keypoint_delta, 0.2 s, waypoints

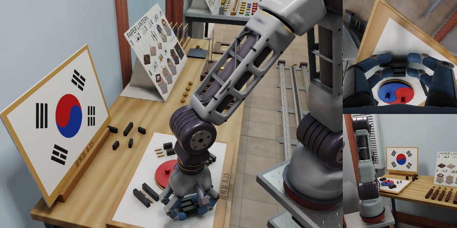R 44 634 507, 0 100 0, -94 1 -33, 30, tips 18 -24 131, 18 22 131, -18 23 131, -18 -23 131. Base. Camera 666, 0 57 82, 100 0 0

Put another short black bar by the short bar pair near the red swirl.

R500500500504500502496500499t500499500i500502500m500501500r500499500 B500500500
